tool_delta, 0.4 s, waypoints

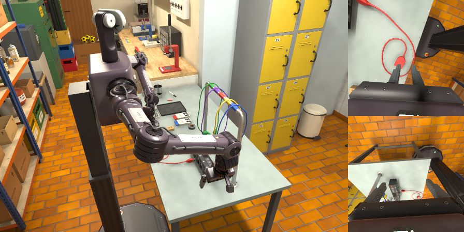R 150 805 742, -11 93 36, -95 0 -31, 110. L -180 979 1287, 2 100 -8, -87 -2 -49, 28. Base. Camera 1873, -2 53 85, 100 3 0

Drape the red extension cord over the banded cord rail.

R500500500 L466539584501491523500 B500500500
